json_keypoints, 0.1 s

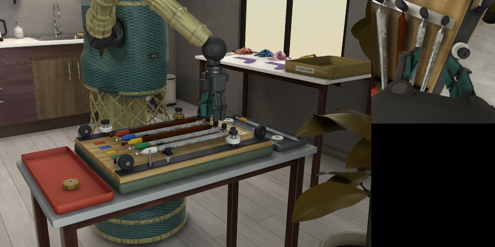R 847 -192 166, -1 0 -100, 99 -11 -1, 64. Base. Camera 1875 -1136 556, -75 60 -29, 62 78 -1
{"arm": {"points": [848.3, -191.1, 285.7, 805.5, -187.0, 166.0, 889.3, -196.3, 165.4]}, "base": [0.0, 0.0, 0.000]}

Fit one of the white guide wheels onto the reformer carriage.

{"arm": {"points": [857.9, -137.2, 285.3, 815.3, -132.6, 165.6, 899.1, -141.8, 165.1]}}
